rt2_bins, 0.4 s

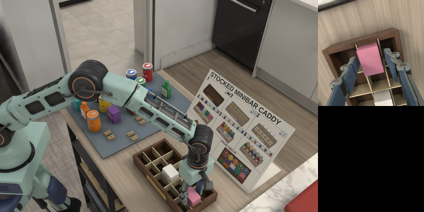R 651 -62 955, 0 0 -100, -79 -61 0, 54. Base. Camera 541 -671 1909, -1 74 -67, 100 4 2

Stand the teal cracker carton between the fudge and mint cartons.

0 120 136 162 128 128 128 155 128 128 128
